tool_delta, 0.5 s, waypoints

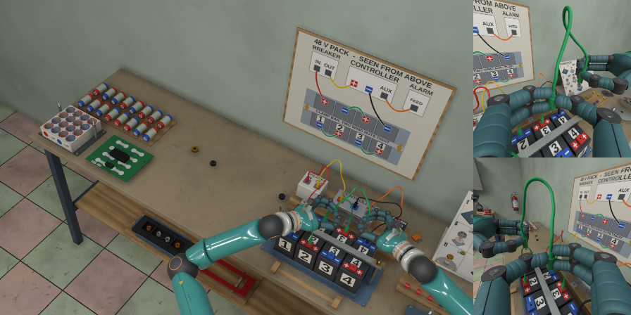R 457 1244 943, -49 14 86, 86 -9 50, 3, tips 0 -12 129, 12 7 130, -12 8 131. L 375 1256 969, 90 15 40, 40 2 -91, 3, tips 0 11 130, 12 -8 130, -12 -11 131. Base. Camera 1603, 4 73 68, 100 -5 0

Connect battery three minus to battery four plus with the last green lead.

R500500500500500500497t500522483i500481486m500479486 L500500500500500500497t500478481i500518488m500522486 B495479510
